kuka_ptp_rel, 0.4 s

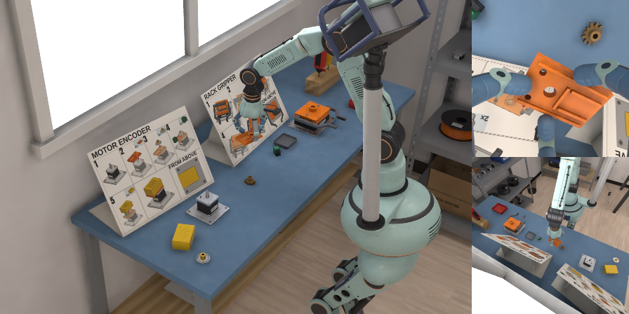R joints -9 16 107 -3 50 -64, 444 68 162, 0 -2 -100, 27 96 -1, 48, tips 0 -27 136, 32 13 138, -32 13 139. Torso joints 283. Base. Camera -603 1759 1479, 45 -68 -58, -83 -56 1

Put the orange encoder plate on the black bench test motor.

PTP_REL {A1 -11.34, A2 3.96, A3 -4.75, A4 -1.40, A5 1.70, A6 -22.22}
GRIP(33.5)
